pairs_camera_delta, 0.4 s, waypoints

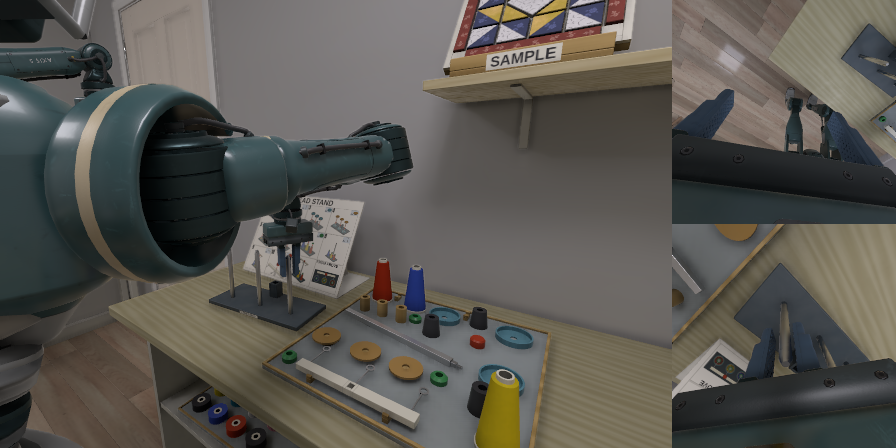R -115 114 798, 0 97 22, -89 10 -45, 22. L -581 -194 828, 1 98 22, 98 3 -19, 110. Base. Camera 1217, -1 -98 -22

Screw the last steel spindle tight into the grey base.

R: position x=-1 y=+0 z=-1 rotation rx=+0.1 ry=+0.2 rz=+0.0 grip=-22 | L: position x=+0 y=+0 z=+0 | base forward=+0 left=+0 turn_left=+0.0
